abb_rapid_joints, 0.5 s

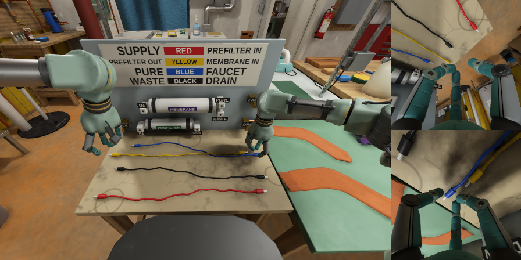R joints 95 41 -105 92 119 -98 67, 543 -264 38, 2 -8 -100, 97 22 0, 19, tips 0 -36 147, 7 5 147, -7 5 147. L joints 123 46 -114 118 138 -114 86, 438 283 181, 6 27 -96, -95 30 3, 19, tips 0 36 147, 8 -4 147, -8 -4 147. Torso joints 285. Base. Head 0 41. Camera 110 0 527, 75 0 -66, 0 -100 0
T_ROB_R: MoveAbsJ [95.2,40.9,-104.7,91.6,119.4,-97.8,67.4], vmax, fine, tool0;
T_ROB_R: g_MoveTo 19.4;
T_ROB_R: Set_thumb [0.0,-35.7,146.8];
T_ROB_R: Set_index [7.3,4.6,146.7];
T_ROB_R: Set_middle [-7.4,4.6,146.7];
T_ROB_L: MoveAbsJ [122.8,45.6,-114.5,117.5,137.8,-113.6,85.9], vmax, fine, tool0;
T_ROB_L: g_MoveTo 19.4;
T_ROB_L: Set_thumb [0.0,35.6,147.0];
T_ROB_L: Set_index [7.7,-4.3,146.8];
T_ROB_L: Set_middle [-7.7,-4.4,146.8];
Set_torso [284.6];
Set_base [0.0,0.0,0.0];
Set_head [-0.1,41.2];

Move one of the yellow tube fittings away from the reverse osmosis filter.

T_ROB_R: MoveAbsJ [94.0,45.0,-104.6,99.6,116.9,-95.1,69.8], vmax, fine, tool0;
T_ROB_R: g_MoveTo 18.4;
T_ROB_R: Set_thumb [0.0,-35.4,146.0];
T_ROB_R: Set_index [7.1,4.4,146.4];
T_ROB_R: Set_middle [-7.1,4.4,146.4];
T_ROB_L: g_MoveTo 18.2;
T_ROB_L: Set_thumb [0.0,35.7,146.5];
T_ROB_L: Set_index [6.5,-4.3,146.5];
T_ROB_L: Set_middle [-6.5,-4.3,146.5];
Set_base [-0.2,-0.2,0.0];
Set_head [0.0,41.2];
